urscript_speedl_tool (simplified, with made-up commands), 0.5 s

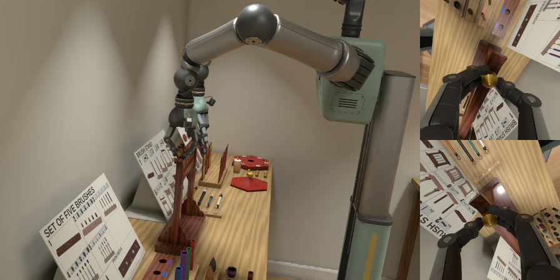R -27 388 1556, 1 100 -1, 76 -1 -65, 19, tips 0 -19 145, 23 7 146, 0 18 147, -23 80 145. L -60 393 1328, 0 100 0, -98 0 -17, 18, tips 0 17 144, 23 -10 146, 0 -18 146, -23 -78 145. Base. Camera 743, 2 25 97, 100 -9 0

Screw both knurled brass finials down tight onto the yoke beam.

right: speedl(in_tool([0.007, -0.009, 0.000, 0.01, 0.01, 2.10]), a=5)
right: rq_move(247)
right: set_thumb([0.000, 0.000, 0.000])
right: set_index([0.000, 0.000, 0.000])
right: set_middle([0.000, 0.000, 0.000])
right: set_ring([0.000, 0.000, 0.000])
left: speedl(in_tool([0.005, -0.012, 0.000, 0.00, 0.00, 2.11]), a=5)
left: rq_move(249)
left: set_thumb([0.000, 0.000, 0.000])
left: set_index([0.000, 0.000, 0.000])
left: set_middle([0.000, 0.000, 0.000])
left: set_ring([0.000, 0.000, 0.000])
set_base([0.000, 0.000, 0.000])
